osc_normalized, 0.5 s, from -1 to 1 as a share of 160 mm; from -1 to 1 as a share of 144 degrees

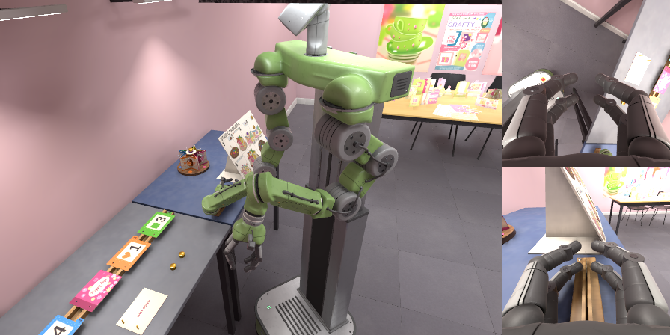R 152 -477 42, -73 -66 -17, -67 74 1, 13, tips 18 -14 146, 18 15 146, -18 14 147, -18 -14 147. L 407 187 247, 33 2 -94, 84 -46 28, 24, tips 19 20 147, 18 -20 146, -18 -20 146, -18 20 146. Base. Camera 625 756 952, -36 -77 -53, -89 45 -4

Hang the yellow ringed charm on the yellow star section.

[-0.004, -0.002, -0.001, 0.000, 0.000, 0.000, 0.95, 0.000, 0.031, 0.000, 0.000, -0.032, 0.000, 0.000, -0.031, 0.000, 0.000, 0.031, 0.000, 0.000, 0.000, 0.000, 0.000, 0.000, 0.000, 0.61, 0.000, 0.000, 0.000, 0.000, 0.000, 0.000, 0.000, 0.000, 0.000, 0.000, 0.000, 0.000, 0.000, 0.000, 0.000]
